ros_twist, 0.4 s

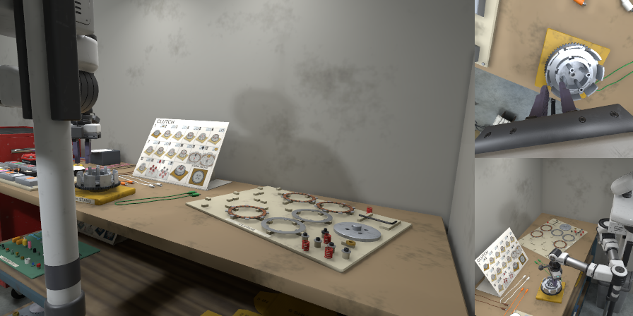R 510 301 128, 1 0 -100, 55 -83 0, 21. Base. Camera -174 -592 299, 90 42 -14, 43 -90 4

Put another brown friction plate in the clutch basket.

twist: {linear: {x: 0.104, y: -0.190, z: 0.029}, angular: {x: 0.00, y: 0.02, z: -0.07}}
gripper: {position: 0.028}
cmd_vel: {linear: {x: 0.000, y: 0.000}, angular: {z: 0.000}}
